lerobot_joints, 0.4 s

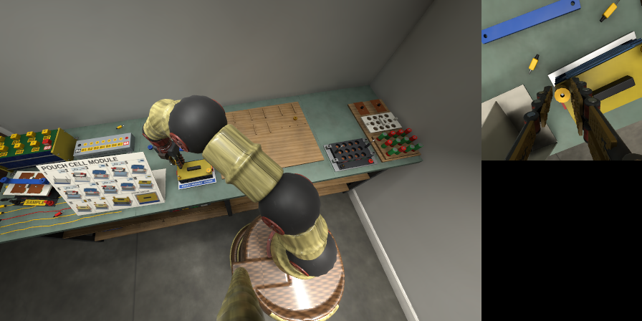R joints -46 32 31 75 0 42 -115, 479 472 96, 0 0 -100, -32 -95 0, 31. Torso joints 272. Camera 40 192 942, 45 -5 -89, -9 -100 1
{"j1.pos": -46.5, "j2.pos": 32.0, "j3.pos": 31.2, "j4.pos": 74.6, "j5.pos": -0.1, "j6.pos": 42.1, "j7.pos": -115.0, "grip.pos": 23, "t1.pos": 271.5}

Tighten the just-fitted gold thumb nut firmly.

{"j1.pos": -46.3, "j2.pos": 31.9, "j3.pos": 31.3, "j4.pos": 74.7, "j5.pos": 0.3, "j6.pos": 41.9, "j7.pos": -157.0, "grip.pos": 23, "t1.pos": 271.5}
